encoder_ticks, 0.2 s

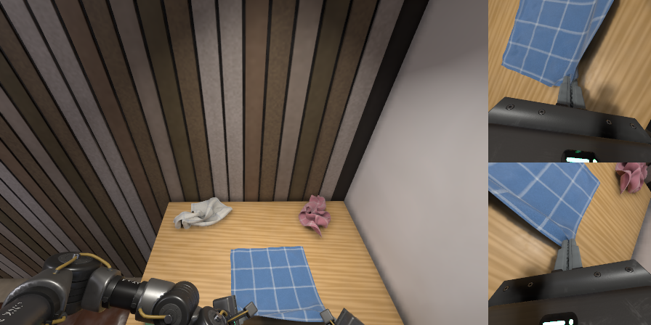R joints -31 3 -6 125 3 -53 -51, 344 -240 880, 65 4 -76, 62 -60 50, 2. L joints 48 21 -105 115 -27 -66 57, 349 7 880, 39 -36 -85, -92 -20 -34, 2. Torso joints 903. Base. Head 0 38. Camera 136 0 1611, 79 0 -62, 0 -100 0
1692,2085,1985,3474,2086,1441,1471,2,2595,2287,857,3355,1737,1302,2695,2,903,0,0,2048,2048,2481

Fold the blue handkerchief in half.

1692,2086,1984,3475,2086,1440,1471,0,2670,2256,766,3355,1736,1318,2795,0,902,0,0,2048,2047,2481
